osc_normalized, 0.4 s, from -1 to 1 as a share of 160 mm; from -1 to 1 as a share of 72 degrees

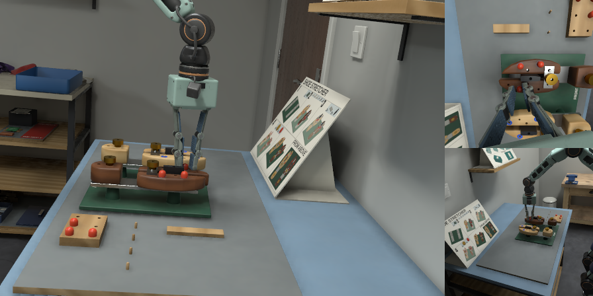R 577 63 912, 0 -1 -100, -96 -27 0, 20. Base. Camera 546 -1031 1229, 9 96 -25, 99 -7 10

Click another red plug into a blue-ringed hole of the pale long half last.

[-0.106, -0.101, 0.184, 0.002, 0.002, 0.039, 0.71, 0.000, 0.000, 0.000]
